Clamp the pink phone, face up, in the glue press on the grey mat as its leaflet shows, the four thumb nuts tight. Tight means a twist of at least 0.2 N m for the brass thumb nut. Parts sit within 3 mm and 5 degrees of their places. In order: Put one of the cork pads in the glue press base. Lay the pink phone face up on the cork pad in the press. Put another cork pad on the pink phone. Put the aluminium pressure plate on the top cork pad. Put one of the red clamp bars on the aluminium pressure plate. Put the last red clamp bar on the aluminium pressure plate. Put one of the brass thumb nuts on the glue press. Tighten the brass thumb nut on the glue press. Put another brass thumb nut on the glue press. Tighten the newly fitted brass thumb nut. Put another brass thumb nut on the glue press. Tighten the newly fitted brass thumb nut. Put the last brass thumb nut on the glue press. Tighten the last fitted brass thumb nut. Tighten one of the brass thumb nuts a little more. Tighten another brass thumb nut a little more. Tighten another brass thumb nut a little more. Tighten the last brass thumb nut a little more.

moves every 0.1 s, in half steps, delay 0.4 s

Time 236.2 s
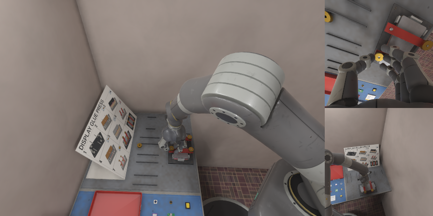C544 R520685366499600500598501519021t500478676i530514677m500522678r470514677e535541303

R503502500501604498500t500499500i500501500m500501500r500501500
R503502500500534500500t500498500i500502500m500502500r500503500
R503502500500444500500t500497500i500504500m500503500r500504500
R503500500498398499500t500496500i500505500m500504500r500505500
R501500498498388499500t500495500i500509501r500509501
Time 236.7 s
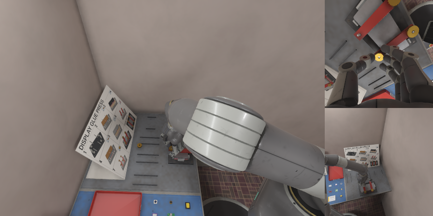C544 R520685366500600501563501422022t500477676i530513677m500522678r470513677e527552290

R498500499500386500500t500495500i500508501m500501500r500508501
R500498500500386500500t500499500i500506501r500507501
R502498501500384500500i500504501
R500500500500384500500
R500500500500384500500
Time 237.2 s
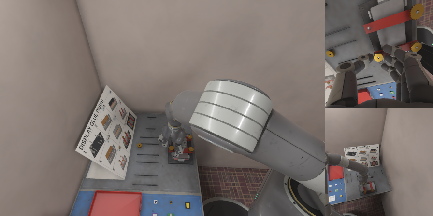C544 R520685366500600500597500474032t500472676i530521677m500527678r470521677e530548295

R500498500500384500500
R500498500497384500500
R500500500498384499500
R502500501500384500500e528486539
R500500500499386502500
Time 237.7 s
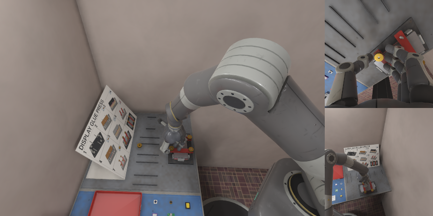C544 R520685366500600500565500576032t500471676i530526678m500527678r470526678e539538308

R501500498500386500500
R502500501500384500500
R500498500498384499500
R500498500498386499500
R500500500500386500500
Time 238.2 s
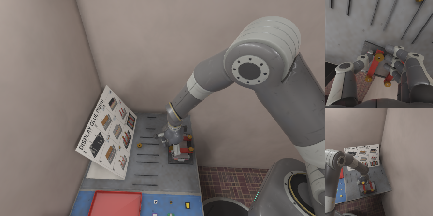C544 R520685366500600500460500592032t500471676i530526678m500527678r470526678e548533320

R500500500500384500500
R500500500500384500500
R500500500500386500500
R500500500498386499500
R500500500498384499500t500501500i500499500m500498500e526504532
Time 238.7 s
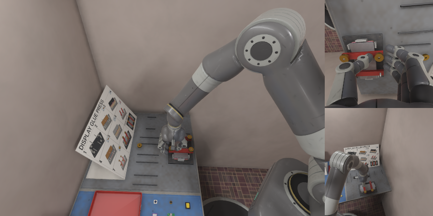C544 R520685366501600500400501503032t500471676i530526678m500527678r470526678e556531331

R500500500500384500500t500505500i500495500m500494500r500496500
R501500498500386500500
R502500501499416502500t500505500i500495500m500494500r500496500
R502500501499464502500t500501500i500496500m500499500r500496500
Rt500501499i500499500m500498499r500501500
